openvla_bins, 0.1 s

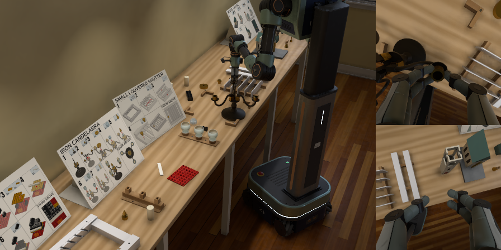R 590 -599 3063, -21 63 74, 62 -50 60, 35, tips 0 -26 146, 12 26 147, -12 25 146. L 268 -266 2755, -1 87 50, 5 -50 86, 16, tips 0 18 145, 12 -16 146, -12 -15 146. Base. Camera 1424, 0 -84 -54

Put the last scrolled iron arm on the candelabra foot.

128 128 128 128 128 128 70 128 128 128 128 128 128 128 128 128 128 128 128 128 128 128 3 128 128 128 128 128 128 128 128 128 128 128 128
